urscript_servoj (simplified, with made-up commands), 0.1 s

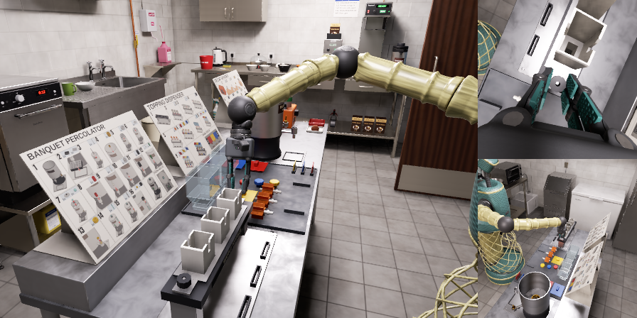R joints 106 31 66 88 -61 -61 -46, 826 -32 163, -2 34 -94, 100 6 0, 27. Torso joints 616. Base. Camera 642 829 614, 19 -91 -38, -98 -21 0
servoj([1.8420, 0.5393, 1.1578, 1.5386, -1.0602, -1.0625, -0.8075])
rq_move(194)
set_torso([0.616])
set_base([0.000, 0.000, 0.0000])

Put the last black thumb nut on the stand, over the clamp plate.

servoj([1.8305, 0.5436, 1.1724, 1.5387, -1.0736, -1.0697, -0.8030])
rq_move(220)
set_base([0.000, 0.000, -0.0003])
